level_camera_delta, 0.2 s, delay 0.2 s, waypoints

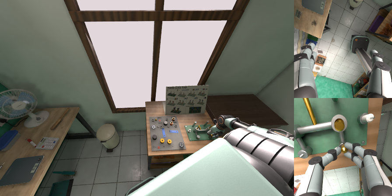R 545 809 346, 6 100 -1, 100 -6 -6, 5, tips 0 -12 145, 12 12 147, -12 9 146. L -554 340 26, 0 100 1, 90 -1 43, 126, tips 0 75 145, 12 -74 147, -12 -74 147. Base. Head -26 46. Camera 862, 0 72 70, 100 0 0

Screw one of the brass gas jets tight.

R500500500500528500495t500526485i500478489m500482491 L500500500500500500500 B500500500 E503500
